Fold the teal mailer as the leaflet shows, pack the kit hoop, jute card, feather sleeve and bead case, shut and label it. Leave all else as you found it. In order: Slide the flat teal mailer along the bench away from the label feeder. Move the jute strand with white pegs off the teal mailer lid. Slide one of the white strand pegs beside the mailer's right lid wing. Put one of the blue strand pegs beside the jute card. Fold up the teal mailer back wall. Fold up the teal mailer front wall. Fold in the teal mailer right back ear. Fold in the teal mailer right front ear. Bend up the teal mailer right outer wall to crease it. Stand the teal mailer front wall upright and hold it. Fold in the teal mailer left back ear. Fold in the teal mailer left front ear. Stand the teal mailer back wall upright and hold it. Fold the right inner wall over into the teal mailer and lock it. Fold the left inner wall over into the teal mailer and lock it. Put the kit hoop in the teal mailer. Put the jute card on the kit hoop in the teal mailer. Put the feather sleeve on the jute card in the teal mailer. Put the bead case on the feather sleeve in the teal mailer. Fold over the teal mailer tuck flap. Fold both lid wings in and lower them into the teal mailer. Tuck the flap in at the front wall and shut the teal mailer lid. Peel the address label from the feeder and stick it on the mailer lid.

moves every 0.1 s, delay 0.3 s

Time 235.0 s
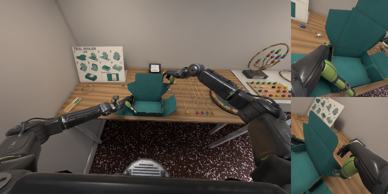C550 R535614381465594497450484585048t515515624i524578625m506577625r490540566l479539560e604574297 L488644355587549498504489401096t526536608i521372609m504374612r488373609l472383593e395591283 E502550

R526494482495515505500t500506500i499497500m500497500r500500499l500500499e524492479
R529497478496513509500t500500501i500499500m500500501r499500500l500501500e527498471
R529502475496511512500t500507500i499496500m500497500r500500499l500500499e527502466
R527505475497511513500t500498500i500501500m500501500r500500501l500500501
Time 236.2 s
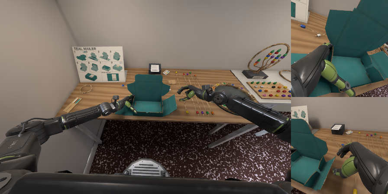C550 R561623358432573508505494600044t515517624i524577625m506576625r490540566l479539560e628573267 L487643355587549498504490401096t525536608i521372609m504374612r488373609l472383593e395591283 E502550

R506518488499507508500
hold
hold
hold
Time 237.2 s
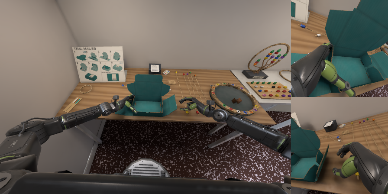C550 R564636350421559518521499598044t515517624i524577625m506576625r490540566l479539560e630579257 L487644356587549498504490401096t525536608i521372609m504374612r488373609l472383593e395591284 E502550

R483512503505496498500
R484510502509493497500
R491503501513492496500
R496501498515491495500
R497500499516491494500
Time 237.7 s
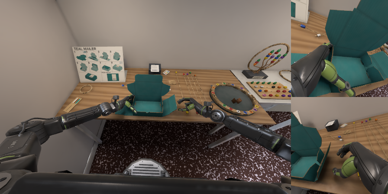C550 R560639351421559517517494598044t515517624i524577625m506576625r490540566l479539560e626587256 L487644356587549498504490401096t526536608i521372609m504374612r488373609l472383593e395591284 E502550

R496500500516491494500
R496499500516491495500
R496500499516491495500
R495500499516492494500
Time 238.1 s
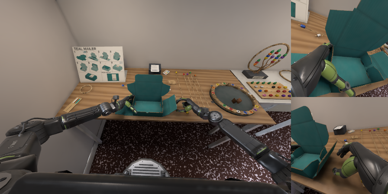C550 R558640351423561519505476597044t515517624i524577625m506576625r490540566l479539560e619600250 L487644356587549498504490401096t525536608i521372609m504374612r488373609l472383593e395591284 E502550

R495499500516492494500
R495499500516491495500
R494498500516490495500
R493497501516491494500
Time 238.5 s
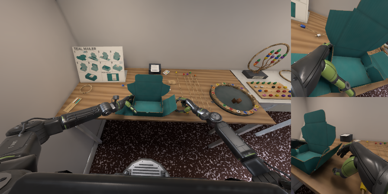C550 R556640351426562524488452587044t515517624i524577625m506576625r490540566l479539560e607612247 L487644356587549498504490401096t525536608i521372609m504374612r488373609l472383593e395591284 E502550

R492497501515491494500
R492497501515491494500
R492496501515491495500
R492496501515491495500
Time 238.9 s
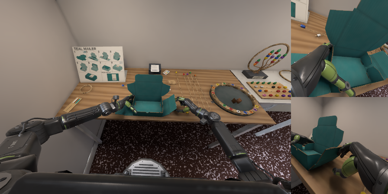C550 R554640352427562528475437573044t515517624i524577625m506576625r490540566l479539560e602616249 L487644356587549498504490401096t525536608i521372609m504374612r488373609l472383593e395591284 E502550

R493496501515491494500
R493496501515491494500i500499500
R493496501515491495500e496499513
R493497500514491495500e497498513
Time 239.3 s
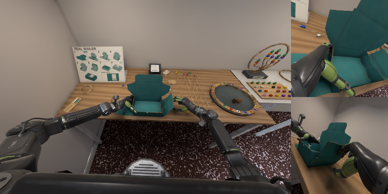C550 R551639352428561532461425553044t515517624i524576625m506576625r490540566l479539560e597618253 L487644356587549498504490401096t525536608i521372609m504374612r488373609l472383593e395591284 E502550

R495498500509494497500e498498508
R498498500504498499500
Ri501501500
hold
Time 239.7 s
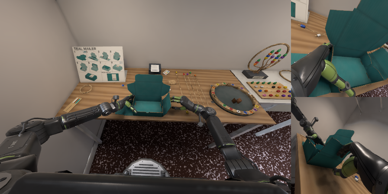C550 R548637353428559536448419528043t515517624i523575625m506576625r490540566l479539560e595618259 L488643355587549498504490401096t525536608i521372609m504374612r488373609l472383593e395591284 E502550

hold
Ri500501500
hold
R500500500i500501500
hold
Ri500501500
hold
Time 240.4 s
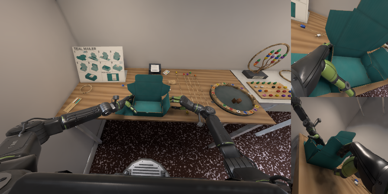C550 R548637353428559537448419526043t515517624i524576625m506576625r490540566l479539560e595618259 L487644355587549498504490401096t525536608i521372609m504374612r488373609l472383593e395591284 E502550

hold
R490496499499495498500i499501500
R480492500499490496500
R475490501499488495500
R475491500498488495500
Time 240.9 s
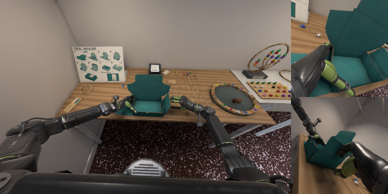C550 R546637353427560534446420525044t515517624i524576625m506576625r490540566l479539560e595617261 L487644356587549498504490401096t525536608i521372609m504374612r488373609l472383593e395591284 E502550

R476494500498486494500
R478496500498485492500i501502501
R482498500497487488500
R486500499497490485500
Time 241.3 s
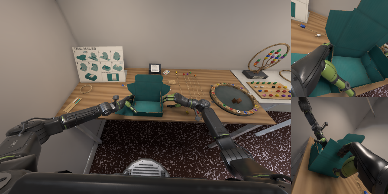C550 R536634353427566519436425516043t515517624i523575625m506576625r490540566l479539560e593614270 L487644355587549498504490401096t525536608i521373609m504374612r488373609l472383593e395591284 E502550

R490501499498493483500
R492502499499495482500i501501500
R494503499499495482500
R495504499498496481500i500499499
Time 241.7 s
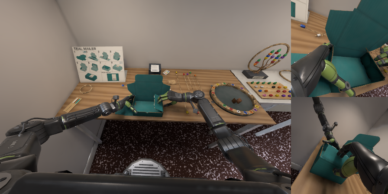C550 R530634352437578506423437508044t515517624i523577626m506576625r490540566l479539560e593610278 L487644355587549498504489401096t526536608i521373609m504374612r488373609l472383593e395591283 E502550

R495505499498498481500
R495506499499499481500e502487513
R495507499500500481500e500488513
R496507500500500482500e497489513
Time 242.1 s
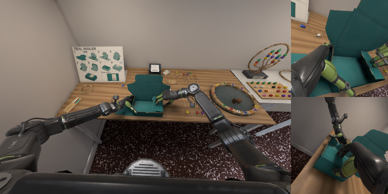C550 R529637352464593501407464503044t515517624i524576625m506576625r490540566l479539560e594603285 L488644355587549498504489401096t526536608i521373609m504374612r488373609l472383593e395591283 E502550

R496507500499500482500m500501501
R496507500499500483500
R498505500500500489500
hold
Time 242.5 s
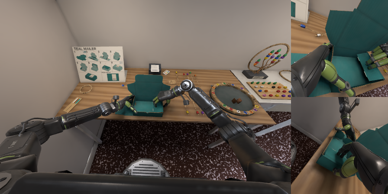C550 R528640352490600500401490503044t515517624i524576625m506576625r490540566l479539560e593598291 L488644355587549498504489401096t526536608i521373609m504374612r488373609l472383593e395591284 E502550

R501500499500500499500
hold
R500500499500500499500t500505500i500496500
R499501501500500493500
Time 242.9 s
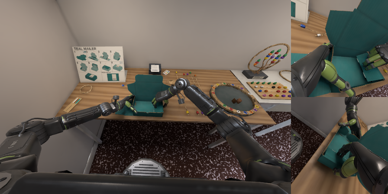C550 R528641352500600500400500503044t515517624i524576625m506577626r490540566l479539560e592597293 L488644355587549498504489401096t526536608i521373609m504374612r488373609l472383593e395591283 E502550

R498503502499500487500i500496500
R499504503499500485500t500504500i500502500
R500506503500500485500t500507499i499497500m500496499r500500499l500500499
R501509502500500487500r500500498l500500498
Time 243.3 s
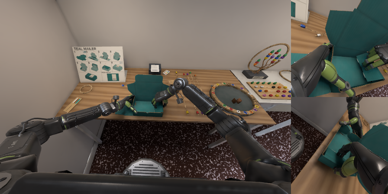C550 R527642353510600499401510503039t515521624i524574625m506577626r490540566l479539560e590596295 L488644355587549498504489401096t525536608i521373609m504374612r488373609l472383593e395591284 E502550

R502509501500500490500i499495500m500495499r500500497
R505506499t500507499i500496500m500496500l501500498
R507501499t500504499l500500499
R506500499t500499500i500500499m500501500r500500501l500500501
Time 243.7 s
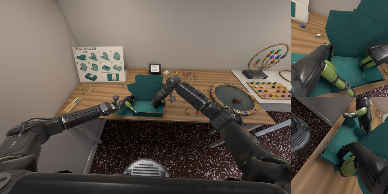C550 R528645354528596499404528503032t515525624i523572625m506573625r490540564l478539559e585593299 L488644355587549498504489401096t526536608i521373609m504374612r488373609l472383593e395591283 E502550

Rt500496501i500501500m500502500
Rl500500501
R502500499
hold
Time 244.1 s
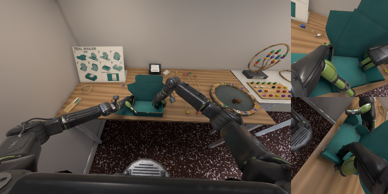C550 R530646354529596499404529503031t515526624i524572625m506573625r490540564l478539559e586593299 L488644355587549498504490401096t526536608i521373609m504374612r488373609l472383593e395591283 E502550

hold
Rt500505500i500499500r500500501l501500501
Ri500500501
Ri500501500r500500501
Rt500504500i500499500
Ri500499499
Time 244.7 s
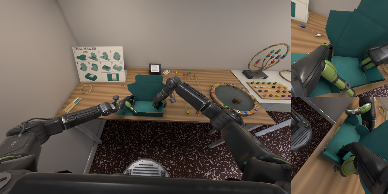C550 R530646353529596499404529503032t515527624i524573625m506574625r490540565l479539559e586593299 L488644355587549498504489401096t526536608i521373609m504374612r488373609l472383593e395591283 E502550

R501500500t500503500i500499500
Rt500503500
Rt500503500
Rt500505498i500496499m500497499
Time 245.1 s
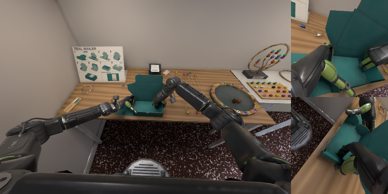C550 R530646354529596499404529503027t515532624i524574625m506574625r490540566l479539560e586593299 L488644355587549498504489401096t526536608i521373609m504374612r488373609l472383593e395591283 E502550

Rt500506498m500496499r500500499l500500499
Rt500507498i499495499m500495499r500500498l500500498
Rt500508498i499495499m500495499
Rt500509497i499494499m500494499r500501498l500501498
Rt500510497r500501498l500501498
Rt501511496i499494499
Rt501512496i499493499m500493498r500500498
hold
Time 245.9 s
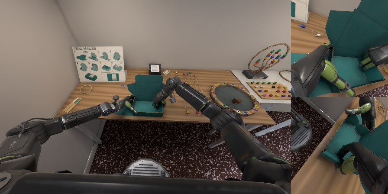C550 R530646354529596499404529503025t515533624i524573625m506574625r490541563l479540557e586593299 L488644355587549498504490401096t526536608i521373609m504374612r488373609l472383593e395591283 E502550

Rt501514496i500493499m500492498l500500499
Rt501515495i500492499
hold
Rt501517494m499491498r500501499l501500499
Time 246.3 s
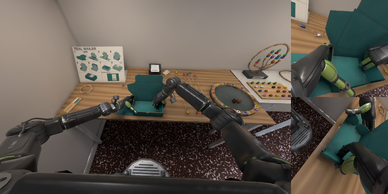C550 R530646354529596499404529503024t516534624i523572625m507573625r490541561l479540556e586593299 L488644355587549498504490401096t525536608i521373609m504374612r488373609l472383593e395591283 E502550

Rt501518493i499491498
R500500499500500499500t502520493m499490497
Rt502521492i498490498r499500499l500500499
hold
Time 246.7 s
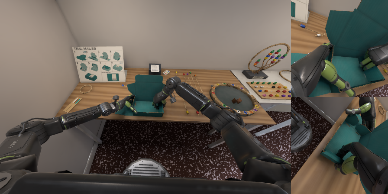C550 R530646354529596499404529503023t516534624i524571625m506572625r490541561l479540555e586593299 L488644355587549498504490401096t525536608i521373609m504374612r488373609l472383593e395591283 E502550

Rt503522491i499490498m500490497l500501499
Rt503523491i499490498m500490497r500501499
Rt503524490i499490497m500490497
Rt503525490i499490497m500490497l500500499
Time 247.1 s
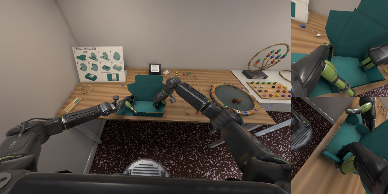C550 R530646354529596499404529503019t515535623i523569625m506570624r490541560l479540554e586593299 L488644355587549498504489401096t525536608i521373609m504374612r488373609l472383593e395591283 E502550

Rt503525489i499489497r500500499
Rt503525489m499491497
Rt503526488i499490498m499491497r500500499
Rt504527487i499490497
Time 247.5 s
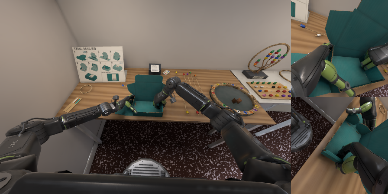C550 R531646354530595499405530503012t515538623i523566624m506566624r490542559l478541553e586593299 L487644355587549498504489401096t525536608i520373609m504374612r488373609l472383593e395591283 E502550

Rt504528486i499491497m500493497l500501499
R496499499t504530485i499491497m500493497r500500499
Rt504531484
Ri499490497m500492497
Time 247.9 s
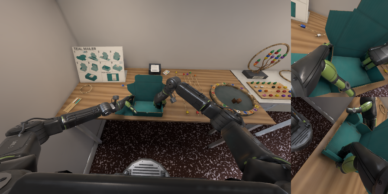C550 R531646354530595499405530503005t515541622i523561624m506561622r490542558l478541553e586593299 L487644355587549498504489401096t525536608i520373609m504374612r488373609l472383593e395591283 E502550

Rt504532482i498489496m500491496r500501499
Ri498488496m500490496l501500499
Rt504533482
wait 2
R496499499500500502500
R497497498500500508500t503526487i499492497m499493497
R497494498500500514500t502522490i499494498m499495498
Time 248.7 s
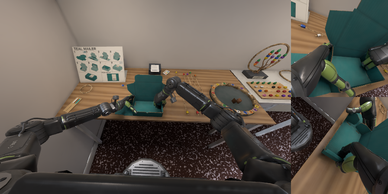C550 R531646354530595499405530503005t515541623i523561624m506561623r490543556l478542551e586593299 L487644355587549498504489401096t525536608i520373609m504374612r488373609l472383593e394591283 E502550

R498491498500499517500t502518492i500495498m500497499
R499491499501499517500t502516493i500497499m500499499
R500495499501500512500t502515494i500499500m500501500
R500500500t501515494i500501500
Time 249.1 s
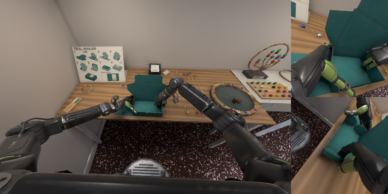C550 R531645353517599499402517503005t515541623i523561624m506561623r490543556l478542551e590595295 L487644355587549498504490401096t525536608i520373609m504374612r488373609l472383593e394591283 E502550

R500502500t501514495m500502501
R500503500t501511496
R501503499t500503499i500499500m500499500
R502504499t500498500i500499500m500500499
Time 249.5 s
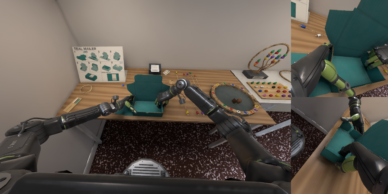C550 R532645353505600500400505503006t515540623i523562624m506562623r490544556l478542551e592597293 L487644355587549498504490401096t525536608i521373609m504374612r488373609l472383593e395591283 E502550

R503505499t500496500i500502500m500502499
R504507499t500495500i500505500m500505500
R505508498t499488500i500507500m500505501r500498505l500499504
R506509498i500503501m500502502r500497508l500499503
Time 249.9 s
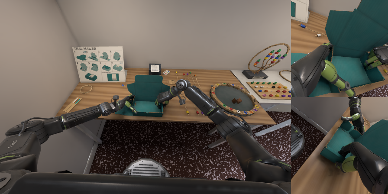C550 R532645354504600500400504503008t516539624i523562624m506562623r490544556l478542551e592597292 L488644355587549498504489401096t525536608i520373609m504374612r488373609l472383593e395591284 E502550

Rt500493501i500500501r500496509l501498506
Rr500498511l500499503
R505510499m500500501r500499510l500500503
Rr499501510l500500502
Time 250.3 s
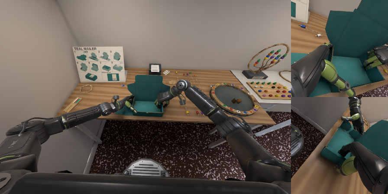C550 R532645354503600502400503502023t515529624i523568624m506567624r490542557l478541553e593597292 L488644356587549498504490401096t525535608i520373609m504374612r488373609l472383593e395591284 E502550

Rr499502510
Rr500501509l500500502
R502510498t500497500i500503500m500503500r500502509
R497500498l501500501
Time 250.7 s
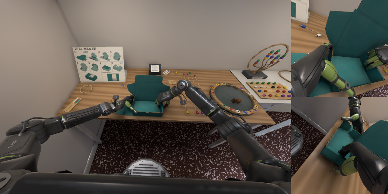C550 R533645355503600503400502503025t515527625i523567625m506567625r490539564l478540558e593597292 L487644356587549498504490401096t525535608i520373609m504374612r488373609l472383593e395591285 E502550

R493487499496500497500r500503508l501499501
R492472499497500497500
R496461499499502498500r500502499
R497466496500507500500r500500496
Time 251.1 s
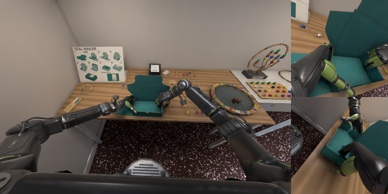C550 R532644354503600501400503503030t515524625i523569625m506570626r490540571l479540559e592597293 L487644356587549498504489401096t525536608i520373609m504374612r488373609l472383593e395591284 E502550

R495476495500513501500r500499496
R492488494500518501500r500499497e508500495
R491496494500519501500r500500498
R491500494500519502500r500500498
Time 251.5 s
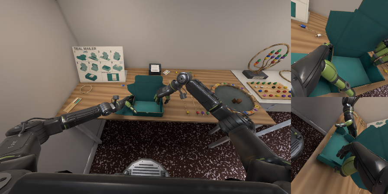C550 R529630353505600500401505510031t515524625i523570625m506570626r490542571l479539560e595593294 L488644355587549498504490401096t525535608i521374610m504374612r488373609l472383593e395591283 E502550

R491500494500519502500r500500498
R491500494500520501500
R491499494500520501500r500499498
R490499494501519501500
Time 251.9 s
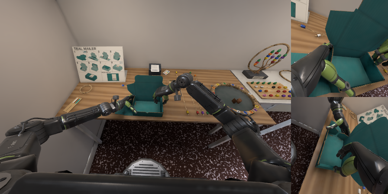C550 R525628351503600499407503537031t515524625i523570625m506570626r490541568l479539560e597595291 L487643355587549498504490401096t525535608i521373610m504374612r488373609l472383593e395591283 E502550

R490500494501519501500
R491500494500520502500
R491500494500520502500
R491500494500519501500
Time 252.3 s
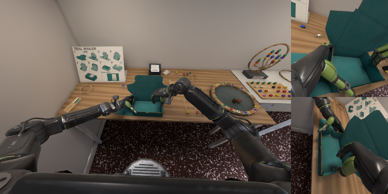C550 R521628348501600499421502562031t515524625i523570625m506570626r490540566l479539560e596599288 L487643355587549498504490401096t525535608i521373610m504374612r488373609l472383593e395591283 E502550

R491500494500519501500
R491500494500520501500
R491500494501520501500
R491500494501519501500
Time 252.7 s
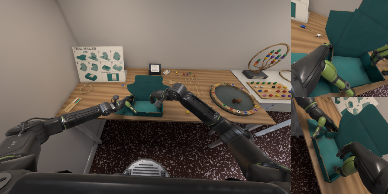C550 R517629346498600499442500582031t515524625i523570625m506570626r490540566l479539560e592604286 L487643355587549498504490401096t525535608i521373610m504374612r488373609l472383593e395591284 E502550

R490499493500519501500
R491499493500519501500
R491500494500519501500
R491500494501519501500
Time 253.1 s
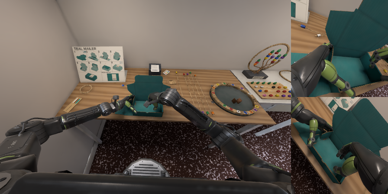C550 R513629344496600500468499595031t515524625i523570625m506570626r490540566l479539560e584608286 L488643355587549498504490401096t525535608i521373610m504374612r488373609l472383593e395591284 E502550

R491500494501518501500 Lr500501500
R495500496500511501500
R499499498500504500500
hold
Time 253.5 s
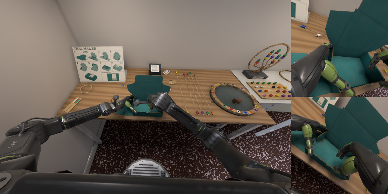C550 R509629341495600502496498600031t515524625i523570625m506570626r490540566l479539560e575612285 L488643355587549498504490401096t525535608i521373610m504374612r488373609l472383593e395591284 E502550

R501499500
R501501499
R500512495501500500500
R500523492
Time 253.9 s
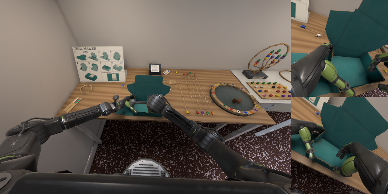C550 R508629341495600502503498600031t515524625i523570625m506570626r490540566l479539560e573613285 L488643355587549498504490401096t525535608i521373610m504374612r488374609l472383593e395591284 E502550

R501529493501500500500
R501528497
R501518499
hold
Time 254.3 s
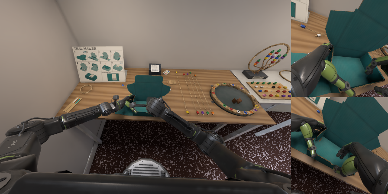C550 R508636339495600503503497600031t515524625i523570625m506570626r490540566l479539560e575616280 L488643355587549498504490401096t525535608i521373610m504374612r488374609l472383593e395591284 E502550

hold
Rt500506500i500496500m500494500
hold
Rt500506500i500496500m500494500
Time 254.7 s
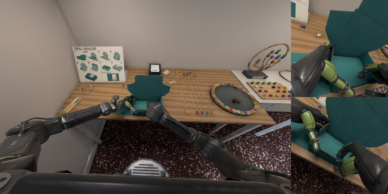C550 R508642338495600503503497600031t515524625i523570625m506570626r490540566l479539560e575617278 L488643355587549498504490401096t525535608i521373610m504374612r488374609l472383593e395591284 E502550

Rt500505500i500496500m500494500
Rt500505500i500496500m500494500
Rt500505500i500496500m500494500
Rt500505499i500496500m500494499
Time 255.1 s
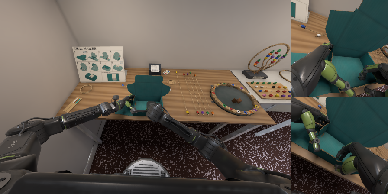C550 R508642338495600503503497600018t515531625i523565625m506563626r490540566l479539560e575617278 L488643355587549498504490401096t525535608i521373610m504374612r488374609l472383593e395591284 E502550

Rt500505499i500496500m500494499
Rt500505500i500496500m500495500
Rt500499500i500495500m500496500
Ri500495500m500497500
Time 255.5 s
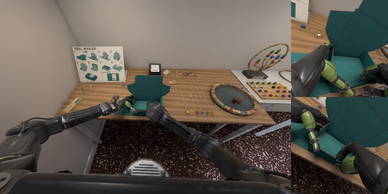C550 R508642338495600503503497600007t515536624i523560625m506555625r490540566l479539560e575617278 L488643355587549498504490401096t525535608i521373610m504374612r488374609l472383593e395591284 E502550

R501500500i500495500
Ri500495500m501500500
Rt500508498i500498499m500497499
Rt502521493i498493496m499491495r500501498l500500498
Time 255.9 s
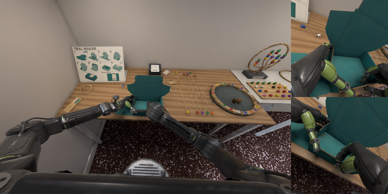C550 R508642338495600503503497600003t515535624i523554625m506551625r490540566l479539560e575617278 L488643355587549498504490401096t525535608i521373610m504374612r488374609l472383593e395591284 E502550

Rt504532485i497488493m498485491r500500497
Rt504533483i497486493m498484490l501500497 L499506500501500501500
R501501501499500500500t504532484i497487494r500500497 L502500501496498501500
R500504501r500500497l501501497e501498503 L502493503491496501500
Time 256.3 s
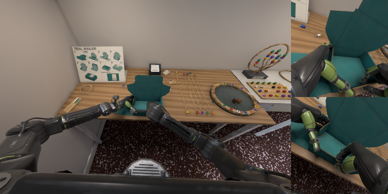C550 R508642338495600503503497600000t515538624i523551624m506551625r490540564l479539558e575617278 L488643355587549498504490401096t525535608i521373610m504374612r488374609l472383593e395591284 E502550

R500504500499500501500r500500497 L492488505489495500500
Rr500500497l500500498 L480486506490495500500r500499500
Rr500500497l500500498 L468491505493497501500t499500499m500499499r500498499l498494494
L461495505496498501500
